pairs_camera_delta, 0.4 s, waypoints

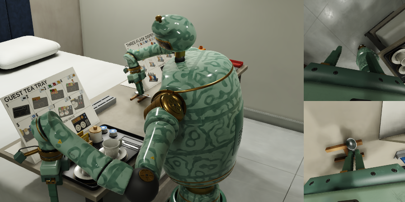R -61 -49 2103, 25 93 28, 54 -37 75, 8. L -276 259 1079, 0 90 44, -7 -44 90, 70. Base. Camera 903, 0 -90 -44

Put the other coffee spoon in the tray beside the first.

R: position x=+0 y=-19 z=-19 grip=-8 | base forward=+0 left=+0 turn_left=+0.0
